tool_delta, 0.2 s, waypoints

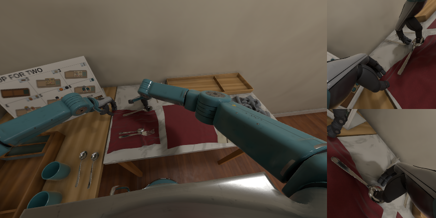R -112 540 438, 4 99 -13, -30 13 94, 25, tips 15 27 124, 22 67 125, 4 67 125. L -291 509 374, 10 99 2, -8 3 -100, 21, tips 15 -29 125, 21 -65 126, 4 -65 125. Base. Camera 1402, 0 79 61, 100 0 0

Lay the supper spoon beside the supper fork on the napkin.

R499501502500500500501t500500500i500500500m500499500 L500500500500500500501t500500500i500500500m500501500 B500500500
